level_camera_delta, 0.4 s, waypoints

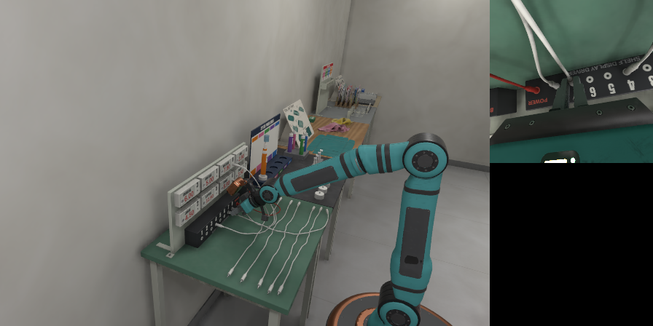R -12 754 1210, -65 68 33, -45 0 -89, 9. Base. Camera 795, 2 39 92, 100 -5 0

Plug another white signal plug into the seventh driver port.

R482500509500500501491 B499500500
